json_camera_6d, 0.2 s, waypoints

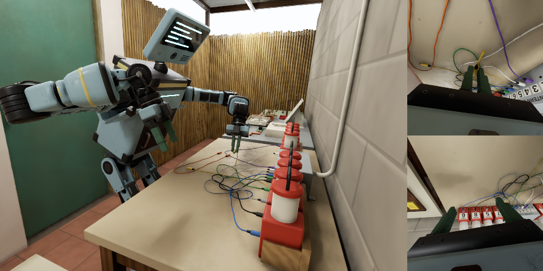R -105 22 649, 38 91 17, 14 -24 96, 90. L 156 72 1060, -16 97 -16, 95 11 -30, 11. Base. Camera 413, 3 -97 -25
{"right": {"position": [-0.105, 0.022, 0.649], "rotation": [-0.912, 0.344, 0.224, 0.144, -0.241, 0.960], "gripper": 0.090}, "left": {"position": [0.156, 0.072, 1.060], "rotation": [0.271, 0.201, 0.942, 0.949, 0.107, -0.296], "gripper": 0.011}, "base": [0.000, 0.000, 0.000]}

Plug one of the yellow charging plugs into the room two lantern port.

{"right": {"position": [-0.105, 0.021, 0.649], "rotation": [-0.912, 0.344, 0.224, 0.144, -0.241, 0.960], "gripper": 0.090}, "left": {"position": [0.188, 0.071, 1.065], "rotation": [0.008, 0.179, 0.984, 0.999, 0.033, -0.014], "gripper": 0.000}, "base": [0.000, 0.000, 0.000]}
